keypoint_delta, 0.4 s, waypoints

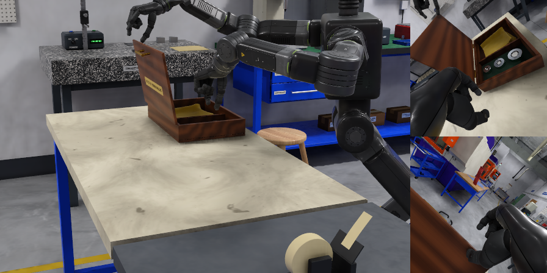R -233 226 1980, -34 90 -28, -70 -44 -57, 27, tips 15 18 125, 15 76 125, 6 44 75, -10 40 66, -21 39 59. L 22 385 1651, -6 99 10, 53 12 -84, 18, tips 15 -24 124, 15 -70 125, 6 -44 74, -10 -40 66, -21 -39 59. Base. Camera 535, 0 28 96, 100 0 0

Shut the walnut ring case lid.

R509538504503502504497498498t500500499i499500500m500500500r500501500l499500500 L500500500502501496498500504t500500500i500500500m500500500r500500500l501499499 B500500500
